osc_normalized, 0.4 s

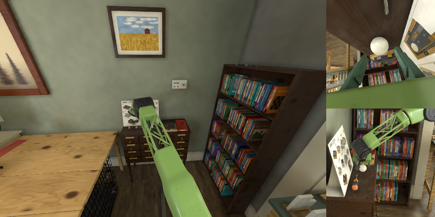R 1053 5 57, -15 -67 -73, 98 -22 0, 72. Camera 28 168 744, 86 -26 -43, -29 -96 0

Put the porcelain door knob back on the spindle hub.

[-0.015, -0.056, -0.107, 0.000, 0.000, 0.001, -0.39]
